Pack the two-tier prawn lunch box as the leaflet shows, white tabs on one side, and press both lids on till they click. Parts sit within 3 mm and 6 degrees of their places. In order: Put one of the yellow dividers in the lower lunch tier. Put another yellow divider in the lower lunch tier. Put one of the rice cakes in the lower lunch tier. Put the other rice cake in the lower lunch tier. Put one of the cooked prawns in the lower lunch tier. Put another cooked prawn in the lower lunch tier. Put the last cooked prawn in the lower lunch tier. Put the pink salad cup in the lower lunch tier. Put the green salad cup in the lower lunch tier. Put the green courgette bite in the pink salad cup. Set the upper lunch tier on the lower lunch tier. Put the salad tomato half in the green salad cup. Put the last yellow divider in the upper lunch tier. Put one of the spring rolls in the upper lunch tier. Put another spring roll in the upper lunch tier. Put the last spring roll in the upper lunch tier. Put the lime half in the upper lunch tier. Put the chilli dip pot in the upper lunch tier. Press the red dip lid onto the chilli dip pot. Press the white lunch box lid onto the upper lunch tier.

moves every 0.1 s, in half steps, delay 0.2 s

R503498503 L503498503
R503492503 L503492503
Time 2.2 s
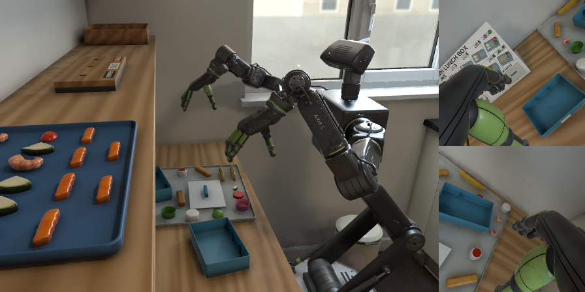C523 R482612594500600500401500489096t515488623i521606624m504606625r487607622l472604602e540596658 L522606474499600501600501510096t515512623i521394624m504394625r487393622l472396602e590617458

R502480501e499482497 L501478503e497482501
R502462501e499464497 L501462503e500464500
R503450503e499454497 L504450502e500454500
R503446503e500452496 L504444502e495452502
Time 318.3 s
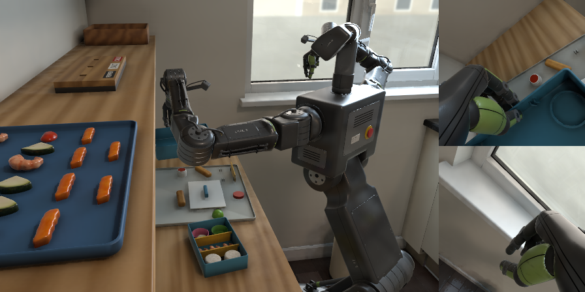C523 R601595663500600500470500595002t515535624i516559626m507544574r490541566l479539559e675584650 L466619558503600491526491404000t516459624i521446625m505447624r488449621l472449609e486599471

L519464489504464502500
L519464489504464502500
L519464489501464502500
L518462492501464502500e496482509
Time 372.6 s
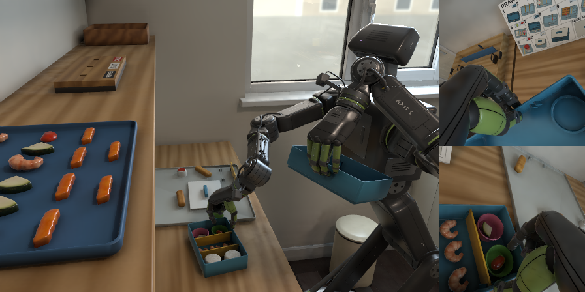C523 R503673490498600501409498542033t513507624i516565624m506544572r490540564l479539558e541619555 L557594432500600500580500560000t515460624i521448625m504447624r488447621l472449609e621586399

Rt503514499m500500497r500500497 Lm500504499r500503499
Rm500500497r500500497l500500498
Rm500500497r500501497l500500498
Rm500500497l500500498
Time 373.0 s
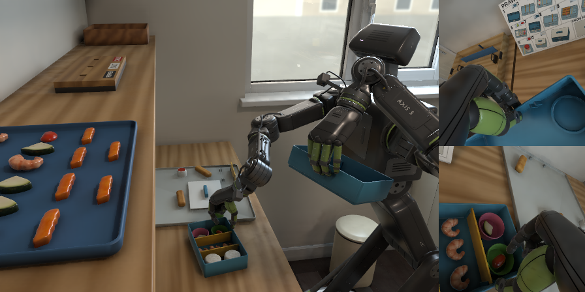C523 R504673490498600501409498542027t512510624i516560623m506544568r490540561l479540554e542619555 L557594431500600500580500560000t515460624i521448625m504447625r488447621l472449609e621586399

Rm500500497r500501498l500501498
Rm500500497r500501498
Rm500501498
Rr499501499l500501499
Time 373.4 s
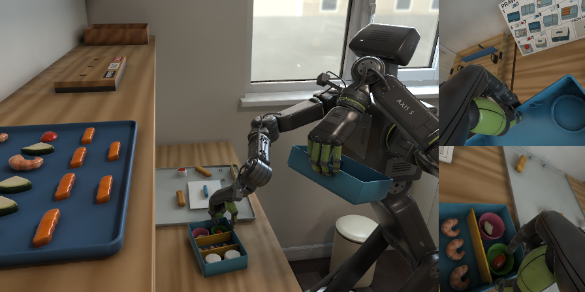C523 R504673490498600501409498542027t512510624i516560623m507544565r490541558l479541552e542619555 L557594431500600500580500560000t515460624i521448625m504447625r487448621l472449609e621586399

Rm500501499r499501499
Rr500501499
Rr500501499
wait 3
Lt505468484m501505498
hold
hold
Lm500503498
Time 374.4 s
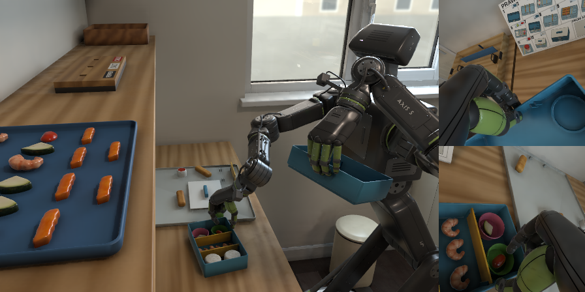C523 R504673490498600501409498542028t512510624i516560623m507545562r490543556l478542551e542619555 L557594431500600500580500560000t516460624i521448625m505447625r487448621l472449609e621586399

R494508510
R491516511
R490526513502502505500
R489534515
R489542515504504505500
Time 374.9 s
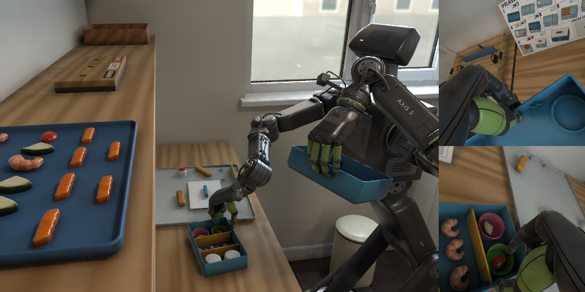C523 R503674490498600501409498542029t512509624i516560623m507545562r490543556l478542551e542619555 L557594431500600500580500560000t516460624i521448625m505447625r487448621l472449609e621586399

R489548515506504506500
R489552515
R488556516
R493504501500500500500
